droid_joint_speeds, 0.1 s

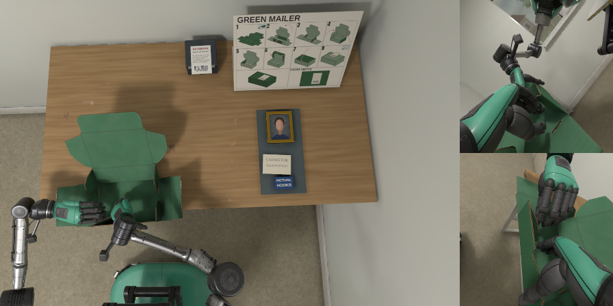R joints 78 30 -69 105 62 -81 12, 491 -12 831, -8 -25 -97, 57 78 -25, 96, tips 16 -12 123, 21 104 125, 4 105 126, -13 105 122, -28 102 103. L joints 39 26 -12 90 100 -91 -83, 505 109 846, 11 -57 -82, 26 81 -53, 31, tips 15 -23 124, 21 -69 125, 4 -70 125, -12 -71 122, -27 -73 109. Torso joints 176. Base. Camera 526 -355 1928, 18 0 -98, 0 -100 0

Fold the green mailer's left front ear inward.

[0.00, -0.01, 0.00, 0.01, -0.01, -0.01, 0.01, 0.00, 0.000, 0.000, 0.000, 0.000, 0.000, 0.000, 0.000, 0.000, 0.000, 0.000, 0.000, 0.000, 0.000, 0.000, 0.000, -0.11, 0.04, 0.10, 0.09, -0.01, 0.10, 0.03, 0.67, 0.000, 0.000, 0.000, 0.000, 0.000, 0.000, 0.000, 0.000, 0.000, 0.000, 0.000, 0.000, 0.000, 0.000, 0.000, 0.000, 0.000, 0.000, 0.00]
